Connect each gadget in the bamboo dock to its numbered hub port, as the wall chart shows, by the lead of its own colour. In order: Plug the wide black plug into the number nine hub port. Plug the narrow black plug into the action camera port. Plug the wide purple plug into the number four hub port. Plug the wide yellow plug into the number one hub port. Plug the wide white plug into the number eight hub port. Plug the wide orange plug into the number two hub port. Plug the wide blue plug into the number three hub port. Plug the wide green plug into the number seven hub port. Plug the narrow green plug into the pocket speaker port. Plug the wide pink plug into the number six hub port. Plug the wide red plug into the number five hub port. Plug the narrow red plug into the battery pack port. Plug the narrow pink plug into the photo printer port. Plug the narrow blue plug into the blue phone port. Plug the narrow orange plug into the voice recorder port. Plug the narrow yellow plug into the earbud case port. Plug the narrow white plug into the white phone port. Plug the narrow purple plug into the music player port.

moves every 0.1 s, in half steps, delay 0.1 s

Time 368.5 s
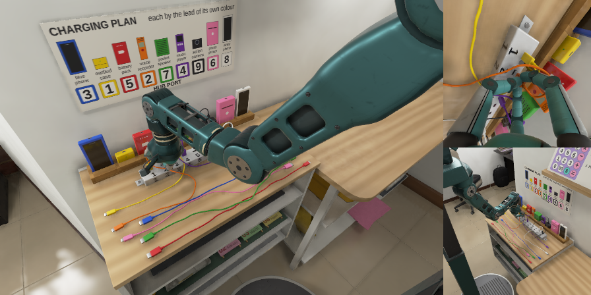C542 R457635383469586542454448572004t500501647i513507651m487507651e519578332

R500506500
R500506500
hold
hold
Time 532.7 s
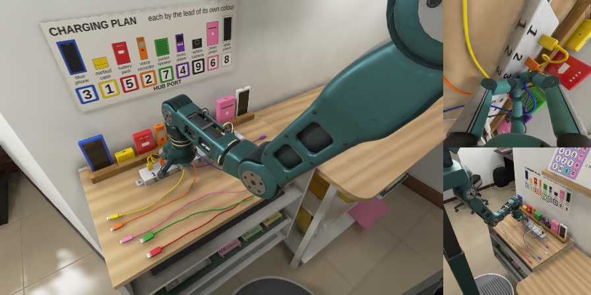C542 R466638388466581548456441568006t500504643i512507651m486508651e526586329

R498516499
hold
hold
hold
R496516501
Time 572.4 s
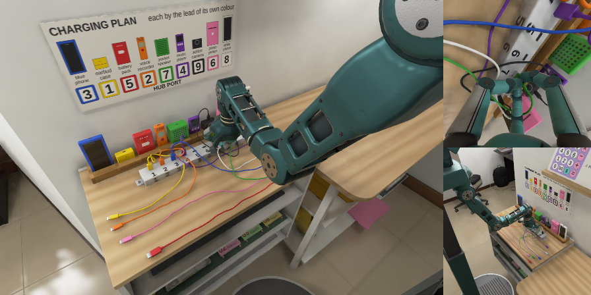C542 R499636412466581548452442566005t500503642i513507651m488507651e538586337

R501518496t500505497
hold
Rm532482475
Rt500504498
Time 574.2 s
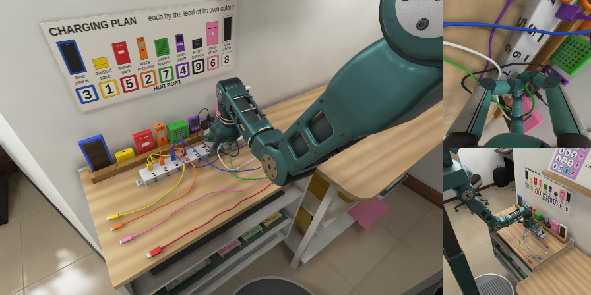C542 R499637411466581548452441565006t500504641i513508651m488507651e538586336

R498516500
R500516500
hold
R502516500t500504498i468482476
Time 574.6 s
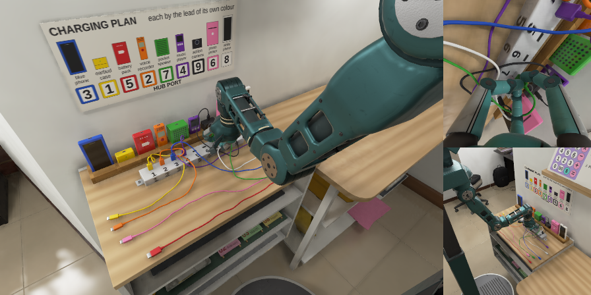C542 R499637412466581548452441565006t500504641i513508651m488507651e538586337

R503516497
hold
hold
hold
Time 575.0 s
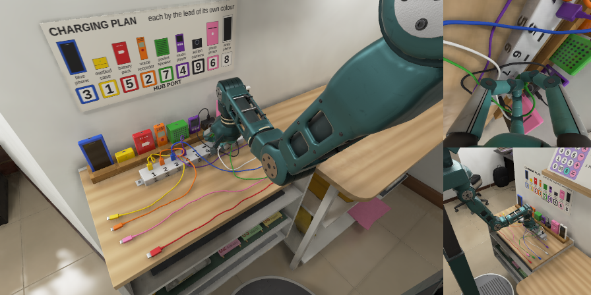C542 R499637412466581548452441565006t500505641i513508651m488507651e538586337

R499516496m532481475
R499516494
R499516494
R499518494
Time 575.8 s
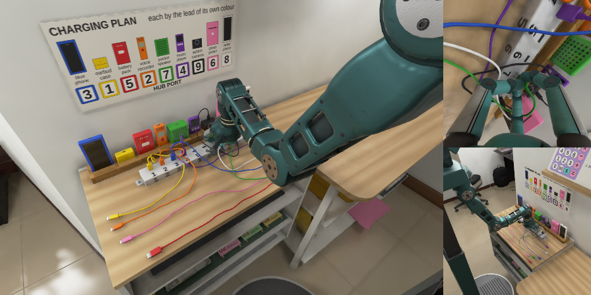C542 R499637411466581548452441565007t500505641i513508651m488507651e538586336

hold
R498508499
R500500500t500503499
R498500500
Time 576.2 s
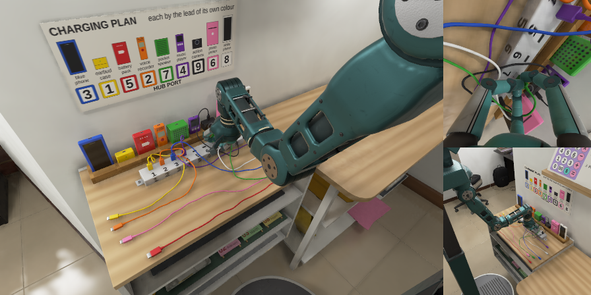C542 R499637411467582547452442566006t500505642i513507651m488507652e538586337

Rt500504498m533481474
Ri468481475
Rt500504497
R500502500
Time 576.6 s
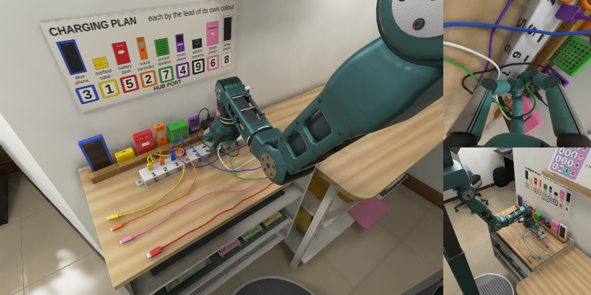C542 R499637411467582547452443566006t500505642i513507651m488507652e538586337

hold
hold
R498500500
R498498500502500501500
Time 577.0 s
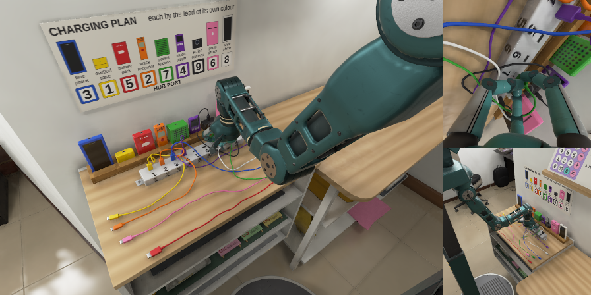C542 R499637411467582547452443566007t500505642i513507651m488507652e538586337

R500500500509500504500t500503498
R504502499514500507500
R503502497516500506500
R503502497514500507500
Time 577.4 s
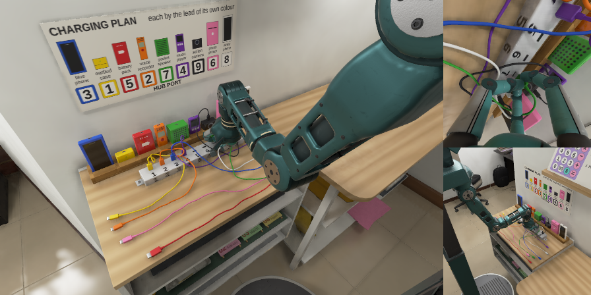C542 R499637411464576554454435561006t500505642i513507652m488507652e540588332

hold
R500502502
R500504502
R500506500
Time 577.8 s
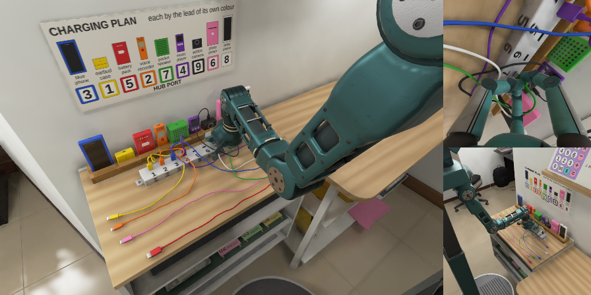C542 R499637411462574556455432559007t500505641i513508652m488507652e541589330

R500506500
R500506500
R500506500
R500508500i467482474
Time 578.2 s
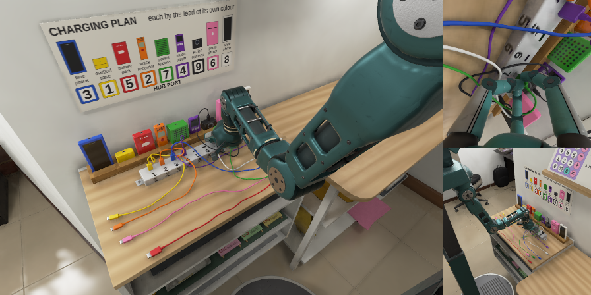C542 R499637411462573556455432558007t500505641i513508652m488507652e541589330

hold
hold
R500510500
R500514500
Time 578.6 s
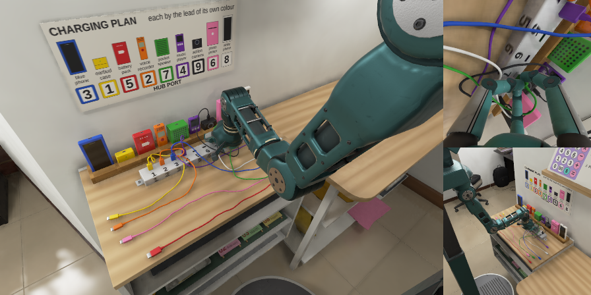C542 R499638411462573557455432558007t500506641i513508652m488507652e541589330

R500516500t500502499
R500518500i467482474
R500518500i467482474
R500520498i467482474m533482473
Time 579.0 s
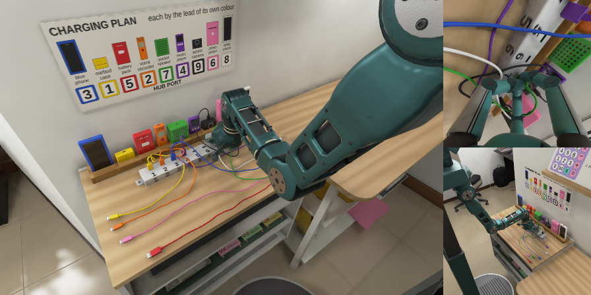C542 R499638412462573557456431558007t500506641i513508651m488507652e541589330

Ri467482474m533482473
Ri467482474m533482473
Ri467482474
Rt500502500i467482474
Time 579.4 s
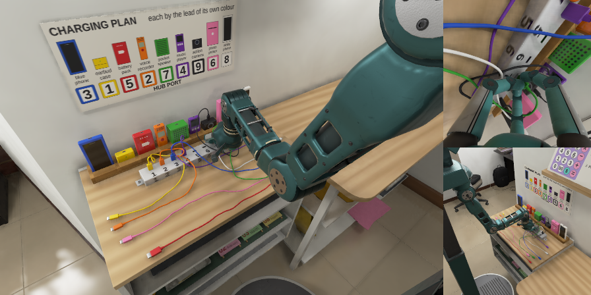C542 R499639411462572557456431558007t500506641i513508651m488507652e541589330

Ri467482474m533482473
Rt500501500i467482474m533482473
R501516498i467482474m533482473
Ri467482474m533482473
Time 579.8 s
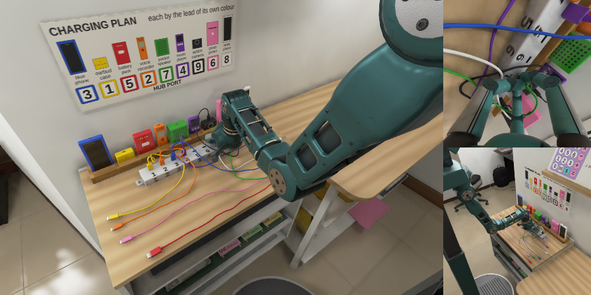C542 R499639411462572557456431558007t500506641i513508651m488507652e541589329

R501516496i467482474
Ri467482474m533482473
R501518496i467482474m533482473
Ri467482474m533482473
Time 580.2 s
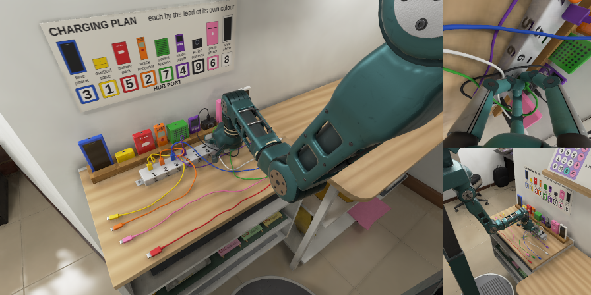C542 R499639411462573557456431558007t500506641i513507651m488507652e542589329

Ri467482474m533482473
Rt500506498i465480473m535480473
hold
Rt500507497i463479472m537479471
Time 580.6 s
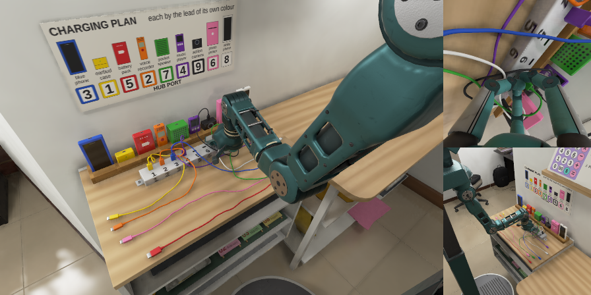C542 R500640410462573557456432558008t500511640i512507652m489506653e542590329

Rt500504499
R497502503500500500500i463479470m537479469
R497504505
Ri463479468
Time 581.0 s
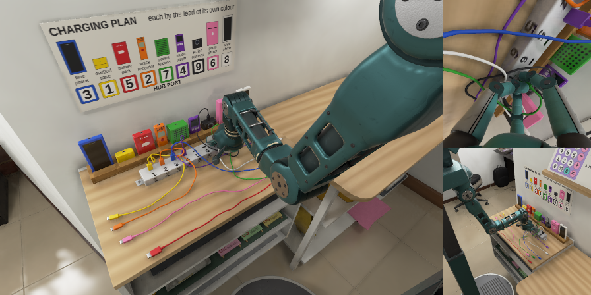C542 R500639410462573557456431558010t500514639i511507654m489506654e542590328

hold
hold
hold
hold
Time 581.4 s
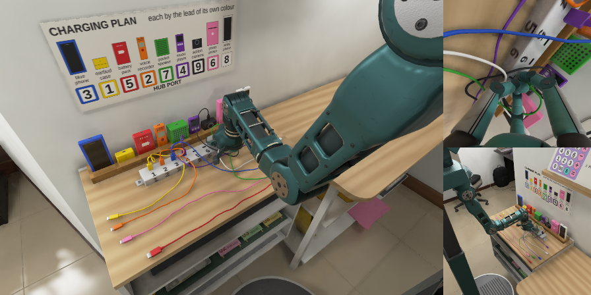C542 R500639410462573557456431558010t500515639i511507654m489506654e542590328

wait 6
R497504503i463479469
R499504502t500492505i472484478m528484478
Rt500477512i490494492m510494492
R500502502t500472512i503502498m496502498
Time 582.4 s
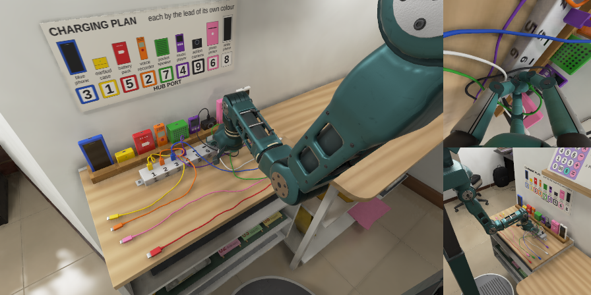C542 R500639410462573557456431558008t500511641i511507654m489506654e542590328

R500500500t500479508i505503498m494504498
R501496498t500480507i506503499
Rt500481506i504502501
R501504498t500484504
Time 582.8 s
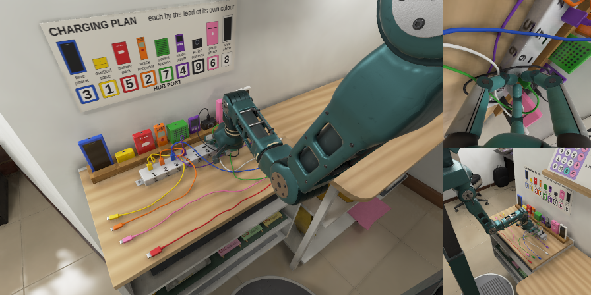C542 R500638410462573557456431558015t500490649i516509652m484509652e542590328

Rt500484503
Rt500484504
Rt500484505
R503506495t500485506
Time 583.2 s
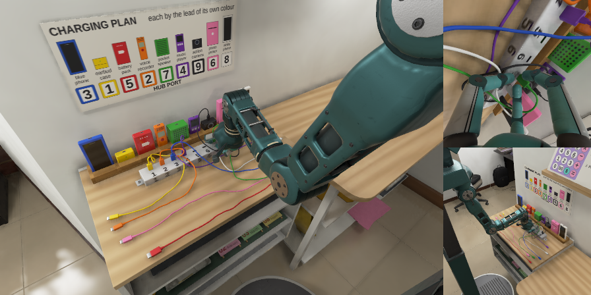C542 R500638410462572558456431557019t500485648i517510653m483510652e542590328

R501500496496502499500t500485506
R500494498494502500500t500485506
R496488501492502502500t500486506
R495486503494502501500
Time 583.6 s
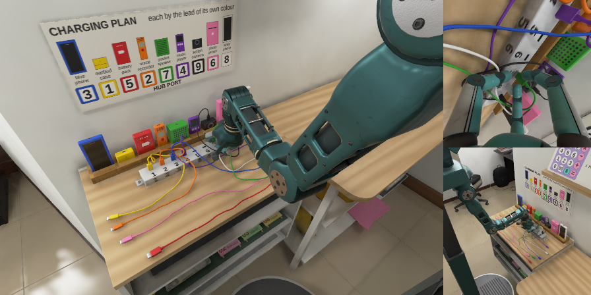C542 R500636410462574556457432560024t500478652i517510653m483510652e542590329

R492486508496502501500t500493503
R490488511t500498502
R491492513t500503500
R492496510t500509498
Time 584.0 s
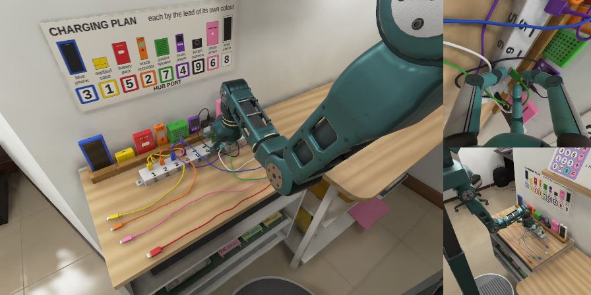C542 R498633412462575555458434562029t500471656i517510653m483510652e540588332

R495498505t500509497
hold
Rt500503499
hold
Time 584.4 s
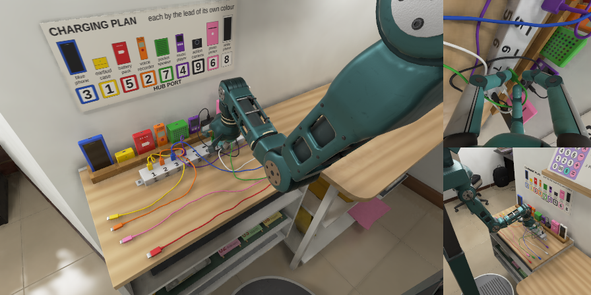C542 R497633413462575555458434562023t500480653i517510653m483510652e540588333

hold
R502498500t500505500i496498500m502499501
R504496499t500506500i495497500m503498501
R503496497502500500500t500506499m504498500
R503496497t500505500i495497500m505497500
Rt500502499i497498499m503498499
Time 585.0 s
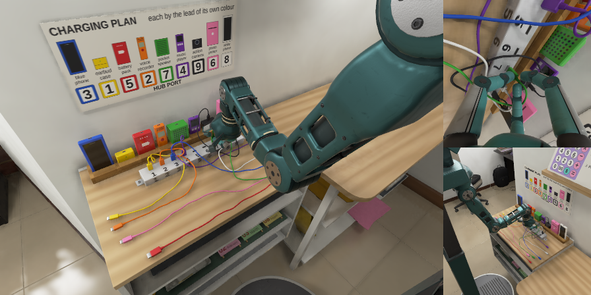C542 R498632413462574555458433561014t500486653i513507653m486508653e540588333

Rt500505498i493496496m507496497
Rt500501499i498499499m501499499
Rt500500501i501500501m501499501
R500502500t500498501i501501501m499500501
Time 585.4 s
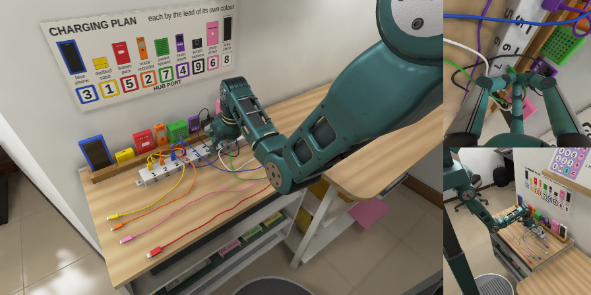C542 R498632413462574555458433561004t500490651i508505651m490506651e540588332

R500504500t500502499i496498498m504497498
Rt500499500i501500500m501500500
Rt500500501
Rt500499501
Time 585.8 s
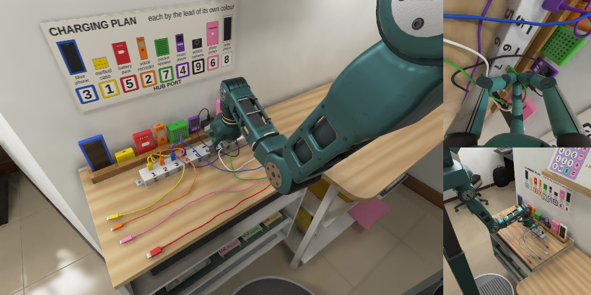C542 R498632413462574555458433561005t500490651i509505652m490506652e540588332

hold
hold
R500502500
R500506500
R500506498
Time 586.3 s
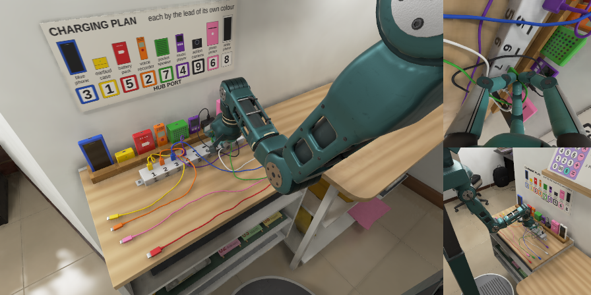C542 R498632413462574555458433561007t500489652i510506652m490506653e540588332

R501504498i499500500m501499500
R501504498
R501506498
hold
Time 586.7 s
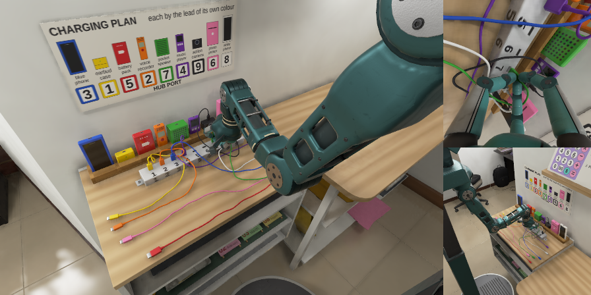C542 R498633412462574556458433561007t500489652i511506653m490506653e540588332

Rm502499499
Ri498499500
hold
hold
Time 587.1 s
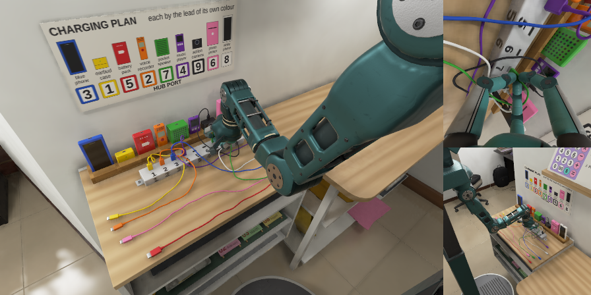C542 R498633412462574556458433561007t500489652i510506653m490506653e540588332

R501506498i498499499m502499499
R503506495
hold
R501508498
R502510500
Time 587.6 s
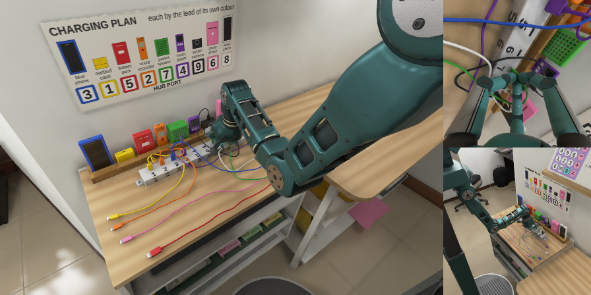C542 R499633412462574556458433561006t500489652i510506653m490506653e541589331

R501512498m502499499
R500514498
R500514500
Ri497498499
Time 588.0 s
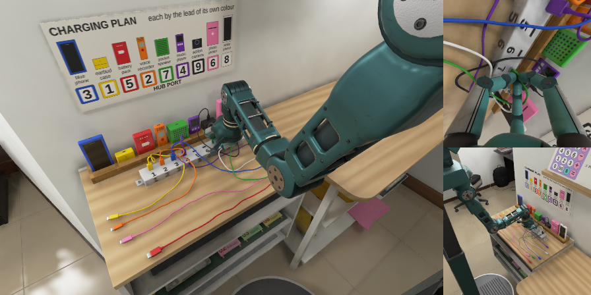C542 R499633411462573556458432560007t500489652i510506653m490506652e541589331

Rm503498499
hold
hold
R500514500
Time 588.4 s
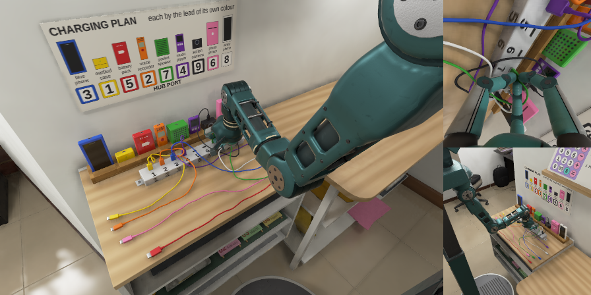C542 R499633412462573556458432560007t500489652i510506653m490506652e541589331

R500516500
R500518500
R500520500
Ri496498499
